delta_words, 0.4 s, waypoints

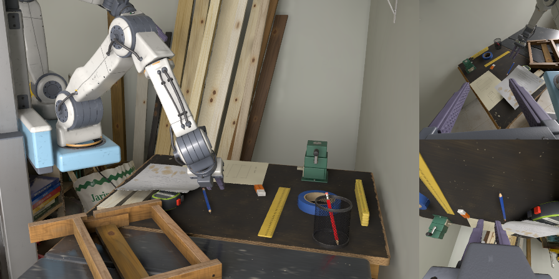R 16 464 1137, 20 66 72, -98 11 18, 22. L -184 130 1572, 63 53 -57, -73 14 -67, 80. Camera 539, 0 29 96, 100 0 0

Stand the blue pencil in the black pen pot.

R left 18 down 39 away 17 tipaway 5 tipleft 5 L right 0
